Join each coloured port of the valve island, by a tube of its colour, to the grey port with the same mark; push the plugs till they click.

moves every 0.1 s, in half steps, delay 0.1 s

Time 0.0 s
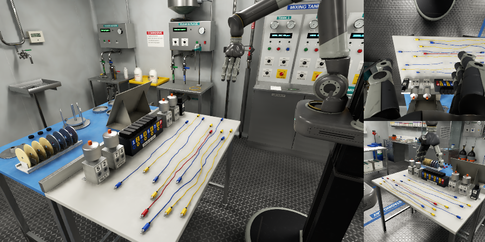C525 R576563548500600500454500411152t500408676i530590678m500590678r470590678e645465484

hold
Ri500503499r500503499
Ri500513494r500513494
Ri500520490r500520490
Ri500528483r500528483
Ri500522485r500522485
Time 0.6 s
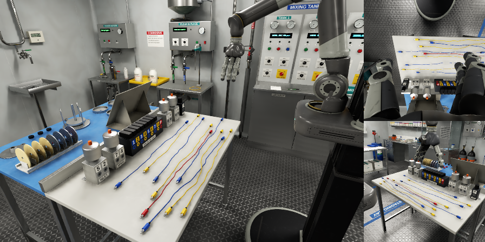C525 R576563548500600500454500411152t500408676i530606671m500590678r470606671e645465484

Ri500512491r500512491
Ri500506495r500506495
Ri500503497r500503497
Rt500501500m500499500
Rt500509500m500491500
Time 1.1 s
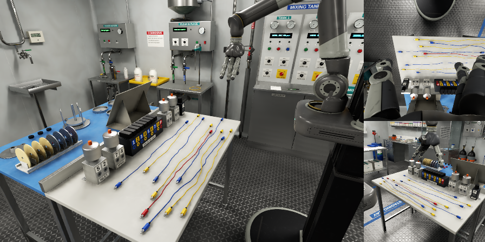C525 R576563548500600500454500411152t500407676i530623659m500590678r470623659e645465484

R500498500t500512500m500488500
Rt500511499m500489499
Rt500509499m500490499
Rt500508500m500489500
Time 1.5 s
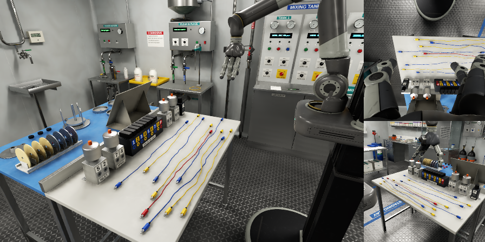C525 R576563548500600500454500411136t500418676i530621660m500578678r470621660e645465484

Rt500507500m500488500
Rt500507500m500488500
Rt500507500m500488500
Rt500507500m500488500 B500500506
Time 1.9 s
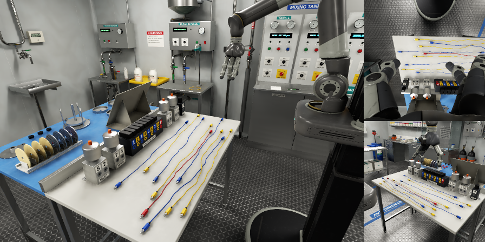C525 R576563548500600500454500411114t500427676i530621660m500564678r470621660e645465484

Rt500508499m500488500 B500500519
Rt500509500m500488498 B500500531
R498500496t500509500m500488493 B500500531
Rt500510500m500488487 B500500518
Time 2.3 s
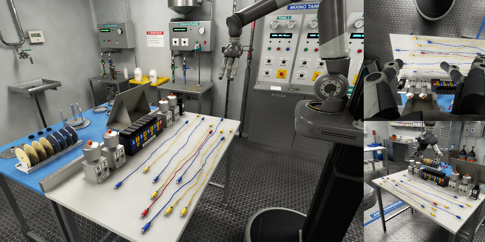C525 R572563543500600500459500409091t500435676i530621660m500550678r470621660e644465483

R501500504t500510500m500487485 B505500505
Rt500510500m500489489 B517500499
Rt500509498m500490494 B532500499
R492504501t500511491m500491498 B545500499
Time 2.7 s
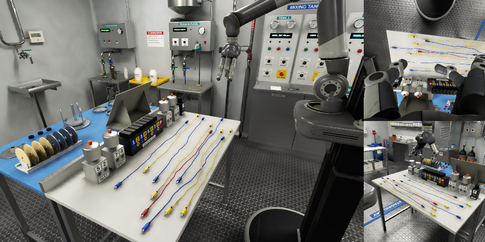C525 R567563540500600500462500408064t500446676i530621660m500533662r470621660e641465483

Rt500512487m500494500 B553500499
Rt500512484m500495500 B556500500
Rt500511489 B554500500
Rt500509494 B549500500
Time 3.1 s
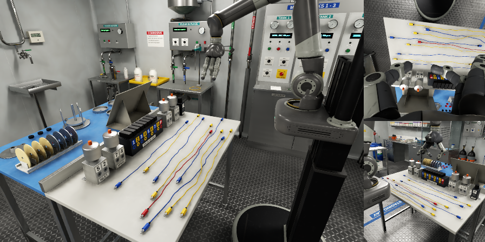C525 R545563549500600500462500408040t500461664i530621660m500525660r470621660e620465491

Rt500507498 B539500500
Rt500506500 B526500500
Rt500505501 B511500499
Rt500505499i500503497m500495498r500503497 B502500492
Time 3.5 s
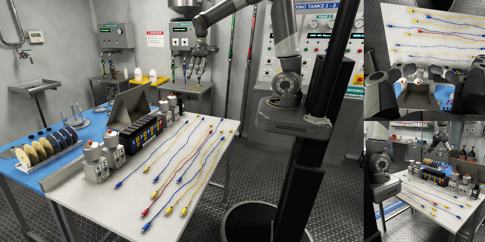C525 R529564556500600500462500408029t500471657i530621660m500523660r470621660e604465498

Rt500502500i500504497m500499500r500504496 B499500481
Rt500504498i500503497m500493497r500503497 B499500477
Rt500501501i500504496m500502501r500505496 B500500484
Ri500502498
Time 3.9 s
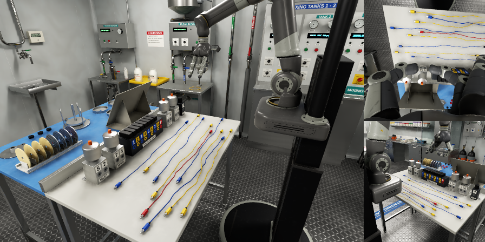C525 R533563561500600500458500409022t500474657i530623659m500520659r470620661e604465500

Rt500500501
hold
hold
hold
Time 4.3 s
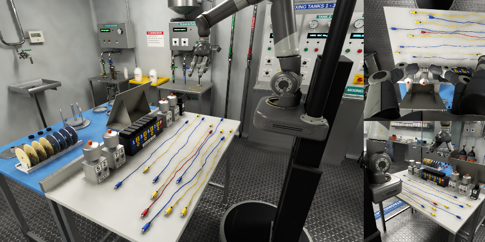C525 R533563562500600500457500410023t500475658i530625657m500522660r470625657e605465500

B505500500
B514500500
B520500500
B516500500
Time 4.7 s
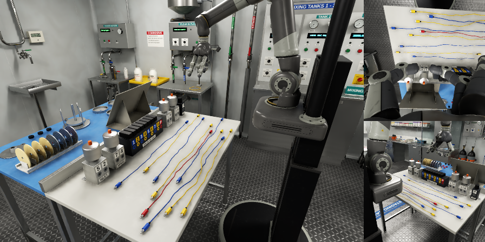C525 R531563563500600500457500410024t500475658i530625657m500522660r470625657e602465501

hold
hold
hold
hold
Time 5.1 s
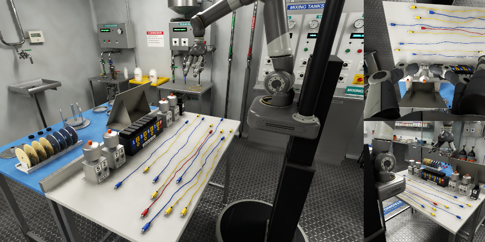C525 R527563565500600500457500410024t500475658i530625657m500522660r470625657e598465503

hold
hold
hold
R500502500
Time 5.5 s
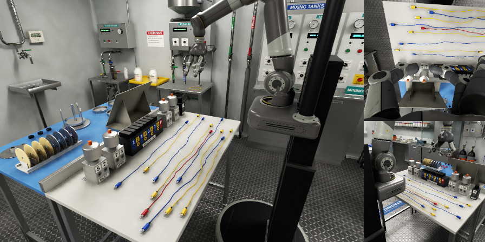C525 R527563565500600500457500410024t500475658i530625657m500522660r470625657e598465503

R498508501e500508500
R500516500e500516500
R502524499e500524500
R500530500e500532500
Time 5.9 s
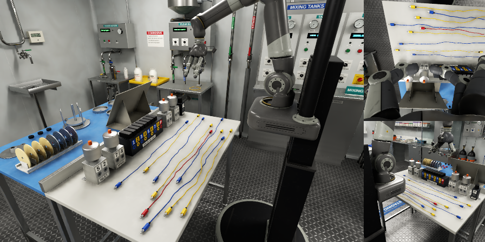C525 R527565565500600500457500410024t500475658i530625657m500522660r470625657e598466503

R500538500e500538500
R500544500e500540500
R500550500e498542501
R500548500e498542501
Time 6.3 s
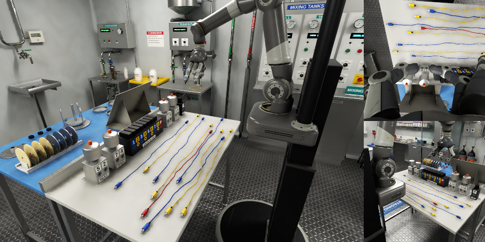C525 R527574565500600500457500410024t500475658i530625657m500522660r470625657e598474503

R500542500e500540500
R500536500e502538499
R500538500e500540500
R500540500e500540500
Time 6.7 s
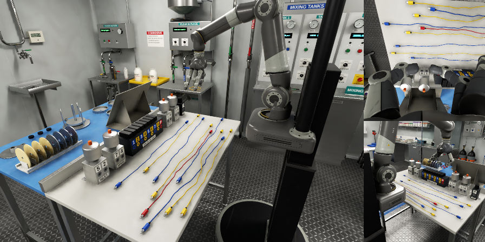C525 R527584565500600500457500410024t500475658i530625657m500522660r470625657e598483503

R500538500e500540500
R501538502e500540500
R501538502e500540500
R500538500e500540500
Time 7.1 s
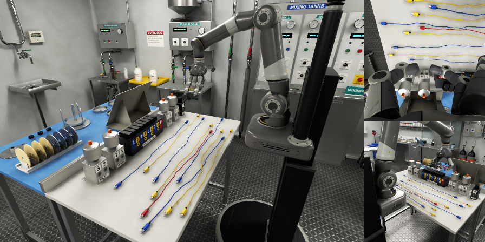C525 R527593565500600500457500410024t500475658i530625657m500522660r470625657e598492503

R500540500e500540500
R500540500e500540500
R500538500e500540500
R500540500e500540500
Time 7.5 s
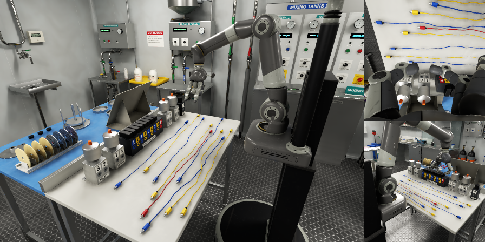C525 R527602565500600500457500410024t500475658i530625657m500522660r470625657e598501503

R500540500e500540500
R500540500e500540500
R500538500e502540499
R500538500e500540500
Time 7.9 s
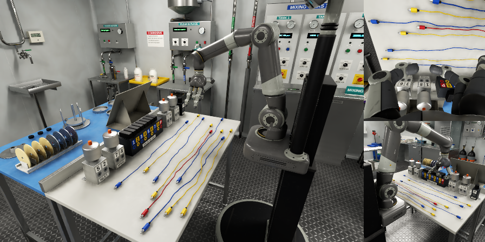C525 R527611565500600500457500410024t500475658i530625657m500522660r470625657e598510503

R500540500e500540500
R500540500e500540500
R500542500e500540500
R500538500e500540500
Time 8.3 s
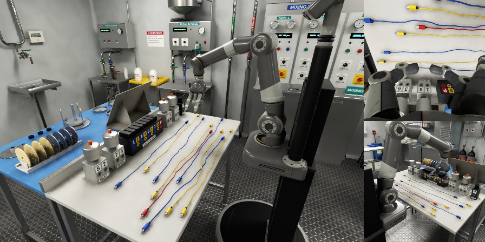C525 R527620565500600500457500410024t500475658i530625657m500522660r470625657e598519503

R500538500e502540499
R500538500e502540499
R502540499e500540500
R500540500e500540500
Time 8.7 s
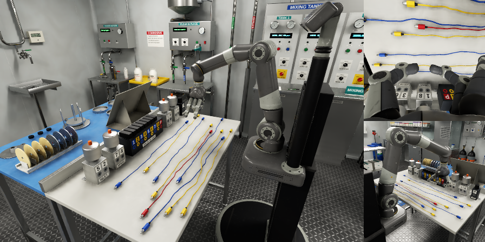C525 R527628565500600500457500410024t500475658i530625657m500522660r470625657e598528503

R500536500e500540500
R500530500e504540498
R500520500e504530498
R500512500e500516500
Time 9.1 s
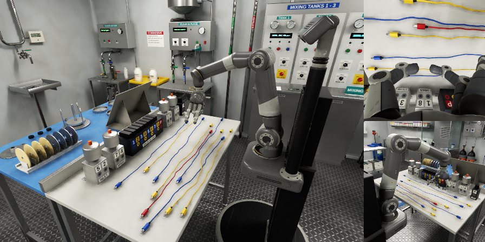C525 R527636565500600500457500410024t500475658i530625657m500522660r470625657e598537503

hold
hold
R499500498
R494492492
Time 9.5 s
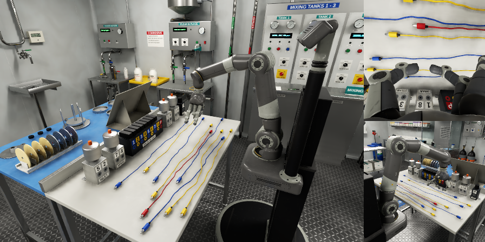C525 R527638565500600500457500410024t500475658i530625657m500522660r470625657e598539503

R487484479
R472476460
R458472442
R445474428
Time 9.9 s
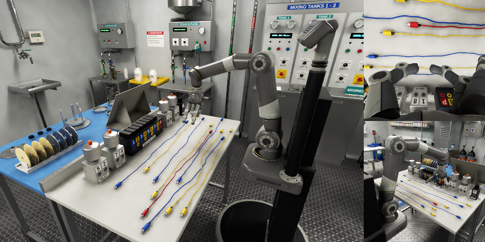C525 R522634558500600500457500410024t500475658i530625657m500522660r470625657e599539502

R439478417500498500500
R435484415499492503500
R438488416497484503500
R443492422496474506500
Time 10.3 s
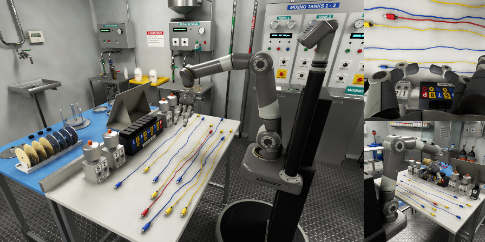C525 R509629540499600500461500408024t500475658i530625657m500522660r470625657e597539499

R449496431495466509500
R453498435495464509500
R454498437495464509500
R455498436495464509500
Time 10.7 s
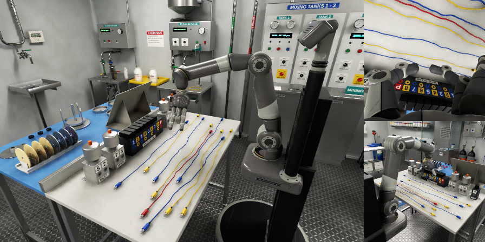C525 R497628524494600496485496401024t500475658i530625657m500522660r470625657e594540498

R455500436495464509500
R454502439496464510500
R454502437496464510500
R454502437495464509500
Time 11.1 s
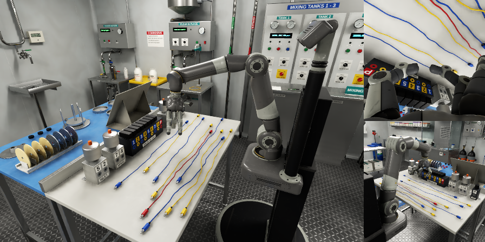C525 R487628510490599491514492401024t500475658i530625657m500522660r470625657e590541498

R453504440495464509500
R454504439495464509500
R455504436495464509500
R454506437495464509500
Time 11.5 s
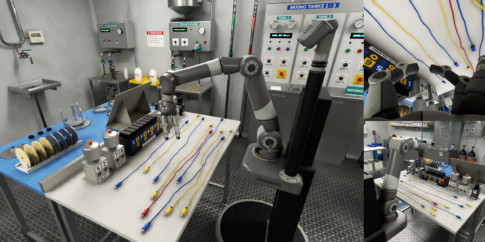C525 R476629496488598484542491410024t500475658i530625657m500522660r470625657e583543498

R452508438495464509500
R454508437494464511500
R454508437494466511500
R454508439495466509500
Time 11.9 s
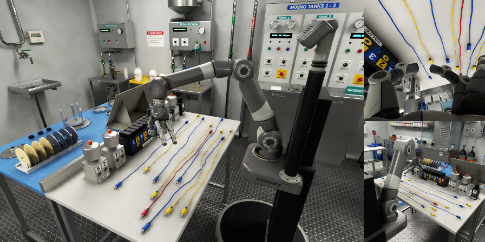C525 R466630481487596477566491425024t500475658i530625657m500522660r470625657e574547499

R453510440495464509500
R452512438495464509500
R452514433495466509500e445536489
R444518424497472508500
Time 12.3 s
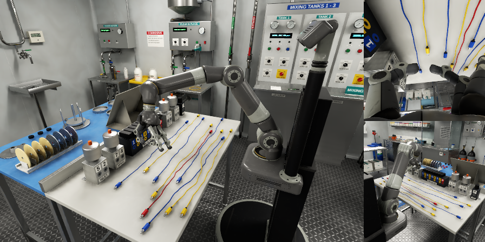C525 R455633467489595470584494447024t500475658i530625657m500522660r470625657e562554499

R439522417497480508500
R438528416498490505500
R441532418
R447538427
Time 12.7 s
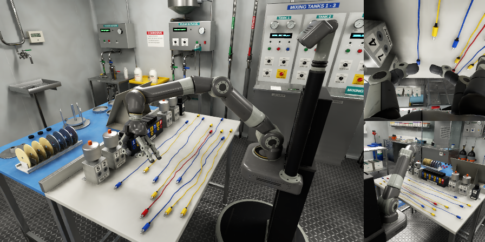C525 R442638449490594467591496458024t500475658i530625657m500522660r470625657e547566493

R456542443
R472536466
R487528484
R497514497
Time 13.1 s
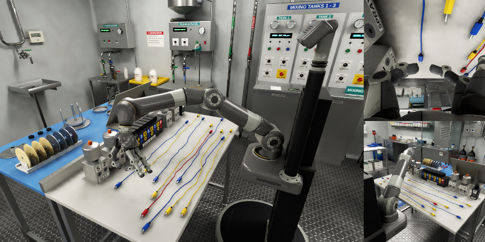C525 R434647438489594468591496458024t500475658i530625657m500522660r470625657e537579485

hold
hold
hold
R497512499t500504500m500496500
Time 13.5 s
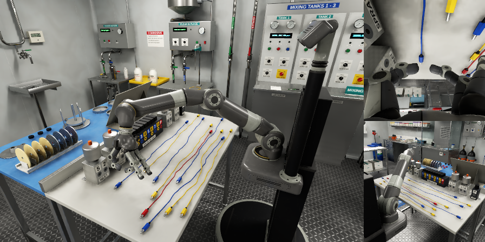C525 R434648437489594467591496458024t500475658i530625657m500522660r470625657e537579485

R496526495t500507497i500497502m500491496r500497502
R494538492t500503500i500500501m500497500r500499500
R492544492500502500500t500508497i500497502m500489495r500497502
R493544494t500500501i500502499m500502502r500502499
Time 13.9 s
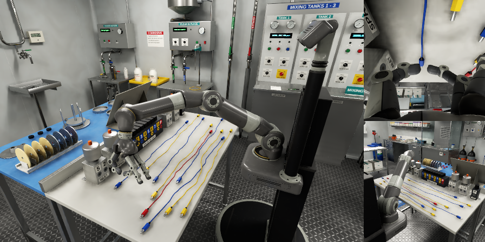C525 R433654436489594467591496458013t500480657i530623658m500517658r470623658e536581485

R494538496500502500500t500499501
R497530497
R497524499
R498516501
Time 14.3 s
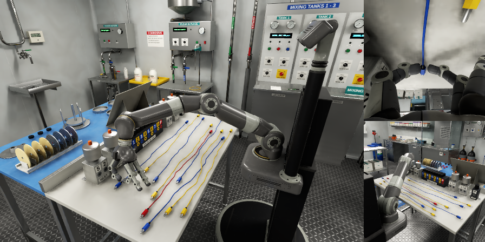C525 R431662435489594468590496456014t500480658i530625657m500518660r470625657e534584484

R498508501
R498504501i500499501
hold
Rt500499501
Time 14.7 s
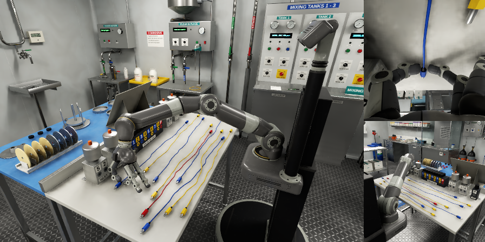C525 R431664435489594467590496456014t500480657i530625657m500518660r470624658e533585484

hold
Rt500503501i500500499m500496500
Rt500504501m500495500
Rm500495500
Rt500504500i500501499m500495500
Rt500504500m500495500
